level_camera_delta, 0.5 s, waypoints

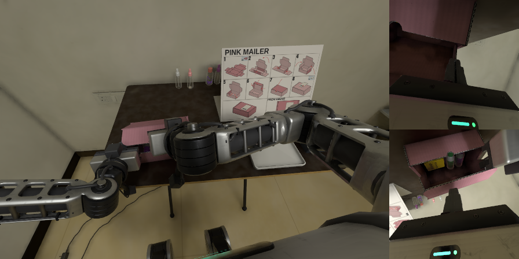R -82 328 265, -40 62 68, -91 -18 -37, 0. L -222 398 284, -15 35 92, -99 -1 -16, 2. Base. Head -12 50. Camera 509, 0 77 64, 100 0 0

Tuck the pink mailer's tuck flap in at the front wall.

R500512502500500500500 L500501499499499499498 B500500500
